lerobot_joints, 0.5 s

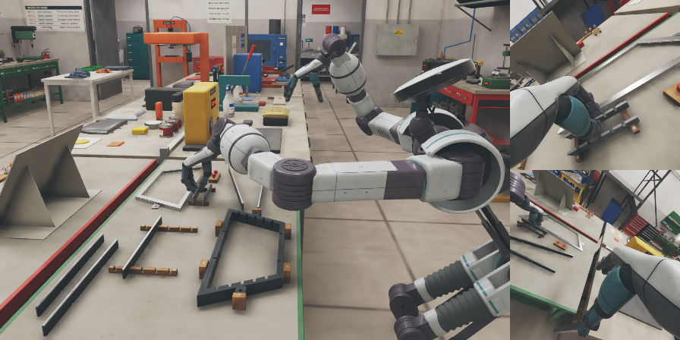R joints 106 70 -18 116 -98 112 -147, 583 -444 1195, 0 0 -100, 100 0 0, 119, tips 21 -14 152, 30 130 154, 6 130 155. L joints 125 23 -82 81 55 -80 64, 935 -1 921, 0 0 -100, -100 -9 0, 0, tips 21 -48 152, 33 -68 154, 9 -68 154. Torso joints 288. Base. Camera 468 1476 1489, 16 -94 -31, -99 -17 0
{"right_j1.pos": 106.4, "right_j2.pos": 70.2, "right_j3.pos": -18.1, "right_j4.pos": 115.5, "right_j5.pos": -98.3, "right_j6.pos": 112.1, "right_j7.pos": -147.3, "right_grip.pos": 100, "right_thumb_x.pos": 21.3, "right_thumb_y.pos": -13.6, "right_thumb_z.pos": 151.9, "right_index_x.pos": 29.9, "right_index_y.pos": 129.6, "right_index_z.pos": 153.6, "right_middle_x.pos": 5.7, "right_middle_y.pos": 130.3, "right_middle_z.pos": 154.5, "left_j1.pos": 124.7, "left_j2.pos": 22.6, "left_j3.pos": -82.3, "left_j4.pos": 80.6, "left_j5.pos": 54.6, "left_j6.pos": -79.9, "left_j7.pos": 64.2, "left_grip.pos": 0, "left_thumb_x.pos": 21.4, "left_thumb_y.pos": -47.7, "left_thumb_z.pos": 152.5, "left_index_x.pos": 33.3, "left_index_y.pos": -68.3, "left_index_z.pos": 154.3, "left_middle_x.pos": 8.9, "left_middle_y.pos": -68.4, "left_middle_z.pos": 154.1, "t1.pos": 287.6, "forward.pos": 0.0, "left.pos": 0.0, "turn_left.pos": 0.0}

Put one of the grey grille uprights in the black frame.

{"right_j1.pos": 106.1, "right_j2.pos": 70.2, "right_j3.pos": -18.3, "right_j4.pos": 115.7, "right_j5.pos": -98.4, "right_j6.pos": 111.9, "right_j7.pos": -147.2, "right_grip.pos": 100, "right_thumb_x.pos": 21.2, "right_thumb_y.pos": -13.5, "right_thumb_z.pos": 151.9, "right_index_x.pos": 30.0, "right_index_y.pos": 129.5, "right_index_z.pos": 153.6, "right_middle_x.pos": 5.7, "right_middle_y.pos": 130.2, "right_middle_z.pos": 154.5, "left_j1.pos": 127.5, "left_j2.pos": 28.6, "left_j3.pos": -78.7, "left_j4.pos": 86.1, "left_j5.pos": 61.4, "left_j6.pos": -79.4, "left_j7.pos": 52.9, "left_grip.pos": 0, "left_thumb_x.pos": 22.7, "left_thumb_y.pos": -58.8, "left_thumb_z.pos": 148.7, "left_index_x.pos": 32.5, "left_index_y.pos": -61.4, "left_index_z.pos": 152.4, "left_middle_x.pos": 8.2, "left_middle_y.pos": -62.0, "left_middle_z.pos": 151.0, "t1.pos": 290.3, "forward.pos": 0.0, "left.pos": 0.0, "turn_left.pos": 0.0}
